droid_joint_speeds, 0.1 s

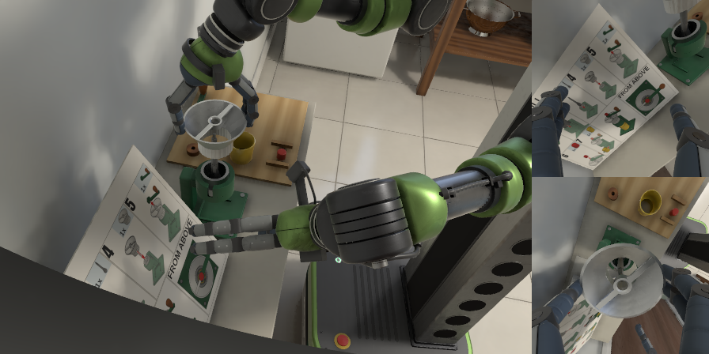R joints -38 17 97 -11 -75 -165, 521 99 256, 0 0 -100, -93 -37 0, 93, tips 0 -54 145, 12 56 147, -12 56 147. L joints 32 -13 119 34 -106 -8, 463 298 228, 79 -19 -58, -58 -53 -62, 126, tips 0 75 145, 12 -74 147, -12 -74 147. Torso joints 781. Base. Camera 444 651 782, -2 -64 -77, -100 -6 7

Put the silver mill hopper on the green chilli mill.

[0.00, -0.02, -0.07, 0.00, 0.10, 0.02, 0.38, 0.000, -0.010, 0.003, 0.000, 0.000, 0.000, 0.000, 0.000, 0.000, 0.00, 0.00, 0.00, 0.00, 0.00, 0.00, 0.00, 0.000, 0.000, 0.000, 0.000, 0.000, 0.000, 0.000, 0.000, 0.000, 0.000, 0.000, 0.000, 0.00]
